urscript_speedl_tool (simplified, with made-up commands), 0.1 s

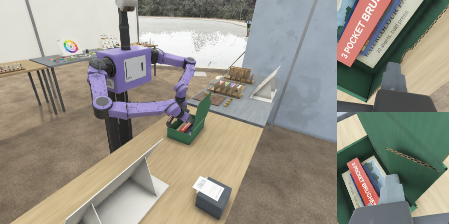R 154 581 949, 63 64 43, 57 0 -82, 0. L 94 648 1118, 1 100 0, -99 1 10, 0. Base. Camera 1514, 1 48 88, 100 -3 0

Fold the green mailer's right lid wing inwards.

right: speedl(in_tool([-0.021, -0.012, -0.021, 0.00, 0.00, 0.00]), a=5)
right: rq_move(255)
left: speedl(in_tool([0.000, 0.000, 0.000, 0.00, 0.00, 0.00]), a=5)
left: rq_move(255)
set_base([0.000, 0.000, 0.00])
